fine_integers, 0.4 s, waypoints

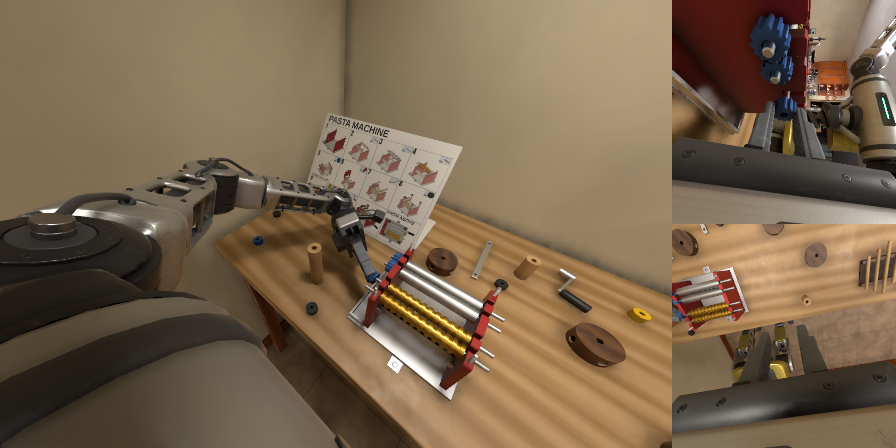R 360 -215 1266, 0 0 -100, 0 -100 0, 31. L 360 177 938, -51 -84 -17, -32 -1 95, 23. Base. Head 40 42. Camera 104 54 1322, 57 48 -67, 64 -77 0
36040,-21513,126598,31414,-26,54,3108,35953,17680,93835,16073,-6931,-2008,2308,0,0,0,6951,7338

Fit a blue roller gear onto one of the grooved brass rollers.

36022,-21544,126596,31417,-26,57,3108,35934,16651,93839,16064,-6937,-1992,0,-4,30,6,6941,7332
